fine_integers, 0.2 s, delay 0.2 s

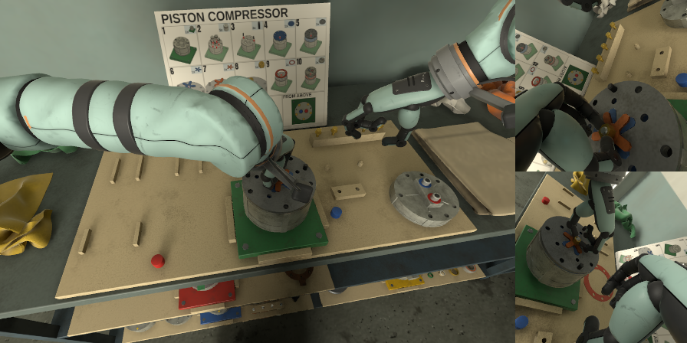R 474 -183 199, 0 0 -100, 34 94 0, 18, tips 14 18 90, 14 61 91, 5 37 63. L 455 -39 135, -1 1 -100, -88 48 1, 4, tips 15 -27 90, 15 -49 91, 6 -37 61. Base. Head -1 37. Camera 207 -2 460, 63 -1 -78, -2 -100 0
47437,-18274,19893,5341,30937,61,1819,1395,1800,9024,1379,6078,9127,545,3680,6254,45540,-3919,13544,16025,-26972,-166,364,1456,-2692,8983,1536,-4923,9139,561,-3707,6074,0,0,0,-168,6456

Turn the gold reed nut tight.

47375,-18374,19890,5343,30934,66,1843,1401,1805,9025,1367,6082,9121,546,3681,6265,45590,-4199,13482,5863,-30866,53,0,1449,-2950,8943,1507,-4773,9084,563,-3707,6020,-3,-14,0,-172,6455
